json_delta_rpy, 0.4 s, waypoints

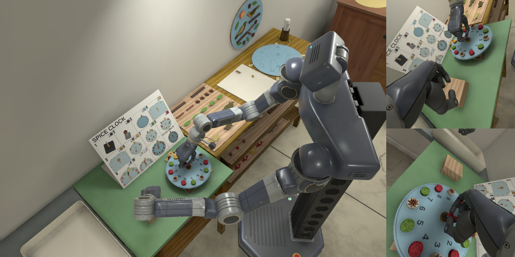R 527 -27 68, 0 1 -100, 74 68 1, 3, tips 17 34 106, 18 58 107, 6 45 63, -10 43 56, -22 41 51. L 616 220 157, 0 0 -100, -14 99 0, 9, tips 17 -30 106, 18 -64 108, 7 -44 74, -10 -40 66, -21 -39 60. Base. Camera 353 738 1296, 11 -62 -77, -99 -9 -7

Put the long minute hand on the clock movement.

{"right": {"position": {"x": 0.4, "y": -0.3, "z": -4.7}, "grip": 0.00, "thumb": {"thumb_x": 0.3, "thumb_y": 4.2, "thumb_z": -1.4}, "index": {"index_x": 1.0, "index_y": -6.8, "index_z": -3.9}, "middle": {"middle_x": 0.0, "middle_y": 0.0, "middle_z": -0.1}, "ring": {"ring_x": -0.4, "ring_y": 0.4, "ring_z": 0.0}, "little": {"little_x": 0.4, "little_y": 0.0, "little_z": 0.0}}, "left": {"position": {"x": 0.1, "y": 0.0, "z": 0.0}, "rotation": {"roll": 0.1, "pitch": 0.0, "yaw": 0.0}, "grip": 0.10, "thumb": {"thumb_x": 0.0, "thumb_y": -0.2, "thumb_z": 0.0}, "index": {"index_x": -0.1, "index_y": -0.2, "index_z": 0.0}, "middle": {"middle_x": 0.0, "middle_y": 0.0, "middle_z": -0.4}, "ring": {"ring_x": 0.0, "ring_y": -0.1, "ring_z": -0.3}, "little": {"little_x": 0.3, "little_y": 0.0, "little_z": 0.0}}, "base": {"forward": 0.0, "left": 0.1, "turn_left": 0.0}}
